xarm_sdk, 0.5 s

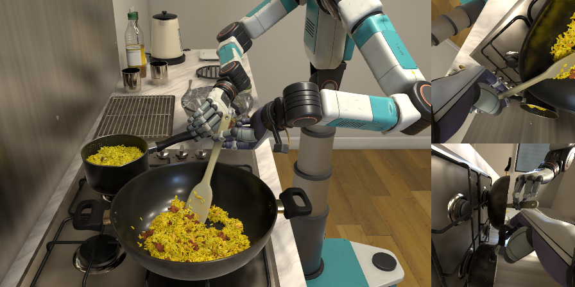R 419 372 1035, 77 37 -52, -31 93 21, 21, tips 16 31 122, 22 67 123, 4 67 123, -12 63 120, -28 67 108. L 360 481 1077, 97 -18 -17, 24 61 75, 3, tips 16 -40 121, 24 -59 122, 9 -57 123, -8 -28 65, -17 -31 56. Camera 373 1307 1514, -1 -88 -48, -100 1 0
right.set_servo_cartesian([419.2, 371.9, 1035.1, 158.0, 55.9, 179.9])
right.set_gripper_position(188)
right.move_thumb(15.6, 31.4, 121.6)
right.move_index(21.6, 66.9, 122.8)
right.move_middle(4.2, 66.9, 122.6)
right.move_ring(-12.4, 62.9, 119.9)
right.move_little(-27.5, 67.4, 107.7)
left.set_servo_cartesian([360.3, 480.5, 1076.5, 102.6, 39.4, 87.6])
left.set_gripper_position(25)
left.move_thumb(15.9, -40.3, 121.2)
left.move_index(23.7, -58.6, 122.1)
left.move_middle(8.5, -57.4, 122.8)
left.move_ring(-8.1, -28.2, 65.2)
left.move_little(-17.0, -30.7, 56.3)

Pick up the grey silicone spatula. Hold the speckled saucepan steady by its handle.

right.set_servo_cartesian([419.3, 372.1, 1035.0, 158.1, 55.9, 180.0])
right.set_gripper_position(53)
right.move_thumb(16.6, 55.3, 110.7)
right.move_index(20.6, 52.9, 118.8)
right.move_middle(4.8, 58.9, 119.7)
right.move_ring(-12.4, 63.0, 119.9)
right.move_little(-27.5, 66.9, 107.6)
left.set_servo_cartesian([360.1, 477.4, 1086.9, 102.6, 39.4, 87.6])
left.set_gripper_position(0)
left.move_thumb(18.3, -63.6, 109.5)
left.move_index(22.1, -48.9, 119.2)
left.move_middle(5.4, -42.8, 115.1)
left.move_ring(-8.1, -29.2, 63.3)
left.move_little(-16.6, -30.6, 56.6)
